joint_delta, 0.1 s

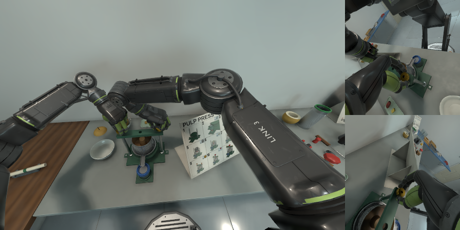R joints 103 -11 -105 68 98 -115 161, 455 26 226, -1 -2 -100, 3 -100 2, 23, tips 14 26 124, 23 63 125, 6 64 124, -10 43 56, -22 42 51. L joints 78 45 -69 82 118 -99 -84, 453 202 226, 0 -2 -100, 58 82 -1, 22, tips 16 -26 124, 24 -64 125, 7 -63 126, -10 -43 56, -22 -42 51. Torso joints 450. Base. Camera 106 -5 624, 73 -6 -68, -8 -100 0

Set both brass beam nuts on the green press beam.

R514467444401626502598485t500505499i500498500m500497499r500500500l501499500 L530444460437505404353485t499496499i499504499m500502499r500501501l501501501 B500500500
